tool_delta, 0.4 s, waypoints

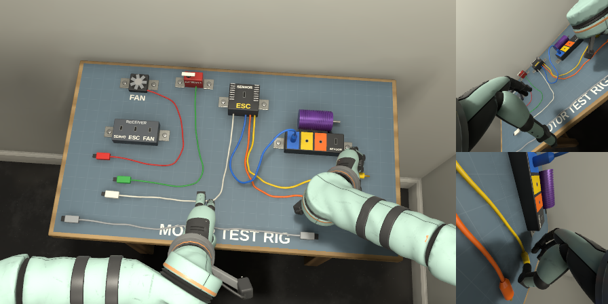R 263 968 269, 57 82 -7, 11 0 99, 13, tips 14 21 91, 14 57 91, 5 37 62. L -41 822 130, 0 100 0, -3 0 -100, 81, tips 13 10 103, 18 -89 104, 3 -90 105. Base. Camera 979, -1 95 31, 100 1 0

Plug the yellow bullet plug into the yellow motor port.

R505500508500500500501t500501500i500499500m500500500 L500500500 B500500500
